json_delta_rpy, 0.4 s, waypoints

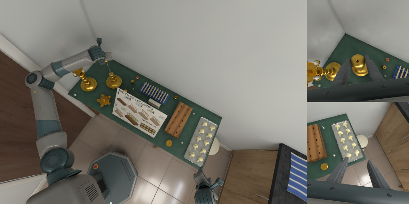R 687 -204 341, 49 2 -87, 4 -100 0, 60. L 493 768 351, 19 46 -87, 93 -37 0, 45. Base. Camera 414 88 1227, 24 25 -94, 87 -49 9

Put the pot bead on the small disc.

{"right": {"position": {"x": 0.0, "y": -0.2, "z": -0.1}, "rotation": {"roll": -0.1, "pitch": 0.0, "yaw": -0.7}}, "left": {"position": {"x": -0.5, "y": -0.3, "z": -105.8}, "rotation": {"roll": -0.1, "pitch": 0.1, "yaw": -0.1}, "grip": 0.27}, "base": {"forward": 0.5, "left": 0.0, "turn_left": 0.0}}
